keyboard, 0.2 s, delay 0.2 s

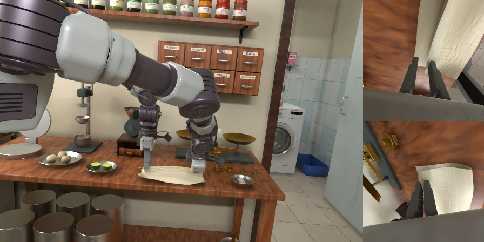R 89 412 1006, 1 77 64, -1 64 -77, 5. L -109 419 1024, 0 100 -1, -2 -1 -100, 25. Camera 438, 2 20 98, 100 -8 0

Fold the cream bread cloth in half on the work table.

R> d1 r14 w6 z30 L> d1 r14 w8 z10
